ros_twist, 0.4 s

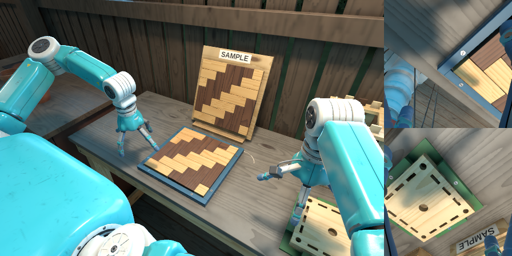R 392 -468 150, 0 0 -100, 100 8 0, 126, tips 0 -73 123, 93 0 112, 0 72 123, -94 0 110. L 369 48 100, 6 0 -100, 100 -2 6, 124, tips 0 69 123, 94 0 110, 0 -69 124, -96 0 109. Base. Camera 4 -444 588, 65 46 -60, 55 -83 -4

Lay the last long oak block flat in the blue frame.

right_twist: {linear: {x: 0.000, y: 0.000, z: 0.000}, angular: {x: 0.00, y: 0.00, z: 0.00}}
right_gripper: {position: 0.126}
right_thumb: {thumb_x: 0.000, thumb_y: 0.000, thumb_z: 0.000}
right_index: {index_x: 0.000, index_y: 0.000, index_z: 0.000}
right_middle: {middle_x: 0.000, middle_y: 0.000, middle_z: 0.000}
right_ring: {ring_x: 0.000, ring_y: 0.000, ring_z: 0.000}
left_twist: {linear: {x: 0.003, y: 0.171, z: 0.102}, angular: {x: 0.00, y: 0.09, z: 0.00}}
left_gripper: {position: 0.126}
left_thumb: {thumb_x: 0.000, thumb_y: 0.004, thumb_z: 0.000}
left_index: {index_x: 0.000, index_y: 0.000, index_z: 0.000}
left_middle: {middle_x: 0.000, middle_y: 0.000, middle_z: 0.000}
left_ring: {ring_x: 0.000, ring_y: 0.000, ring_z: 0.000}
cmd_vel: {linear: {x: 0.000, y: 0.000}, angular: {z: 0.000}}
